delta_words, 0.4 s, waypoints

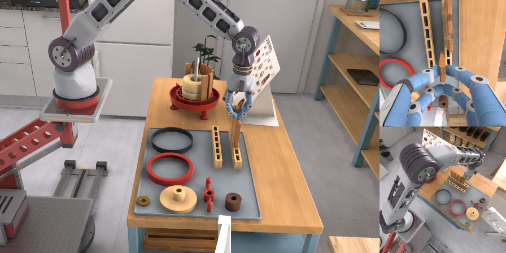R 194 645 1146, 0 100 0, 100 0 -5, 3, tips 18 -9 146, 18 10 147, -18 5 145, -18 -4 145. Base. Camera 859, 3 53 85, 100 -5 0

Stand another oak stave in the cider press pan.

R left 88 up 22 away 111 cw 8 close 3t500532479i500454464m500460467r500540467 B500500500
